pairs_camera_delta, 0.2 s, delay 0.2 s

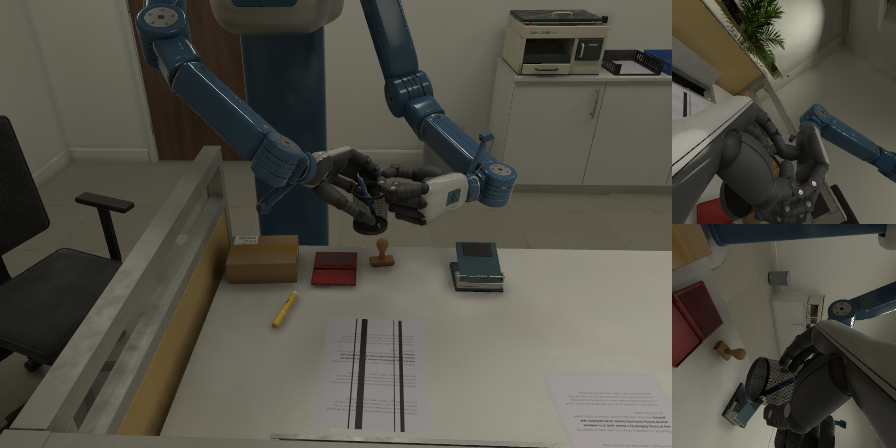R 74 -39 1231, 79 56 25, 8 -50 86, 73, tips 21 19 177, 29 114 178, 6 113 178, -18 108 172, -39 111 155. L 94 -102 1182, -94 -22 27, 34 -47 81, 8, tips 24 -46 155, 25 -88 156, 9 -61 104, -14 -57 92, -30 -56 83. Camera 1546, -2 -86 -51

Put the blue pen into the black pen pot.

R: position x=+12 y=+3 z=-6 rotation rx=+0.2 ry=+4.8 rz=+2.9 grip=-15 thumb thumb_x=-1 thumb_y=+13 thumb_z=-1 index index_x=+0 index_y=-7 index_z=-1 middle middle_x=+0 middle_y=-4 middle_z=-1 ring ring_x=+0 ring_y=-1 ring_z=+0 little little_x=+0 little_y=+0 little_z=+0 | L: position x=+35 y=+1 z=-14 rotation rx=-0.1 ry=+0.1 rz=-0.1 grip=+14 thumb thumb_x=-1 thumb_y=+11 thumb_z=+0 index index_x=-2 index_y=-10 index_z=+0 middle middle_x=+0 middle_y=+0 middle_z=+1 ring ring_x=+0 ring_y=+0 ring_z=+1 little little_x=+0 little_y=+1 little_z=+1
